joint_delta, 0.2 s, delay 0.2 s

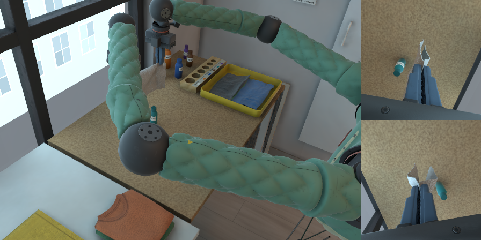R joints 96 25 -79 80 93 -104 -36, 887 -57 1019, 0 0 -100, -100 -3 0, 2. L joints 104 33 -91 82 100 -98 -41, 892 155 1020, -1 0 -100, 100 -2 -1, 2. Torso joints 502. Base. Camera 225 941 1661, 38 -69 -62, -85 -52 6

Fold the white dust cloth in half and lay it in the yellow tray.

R497575502558508497469498 L499456504516508505562498 T502 B500500500
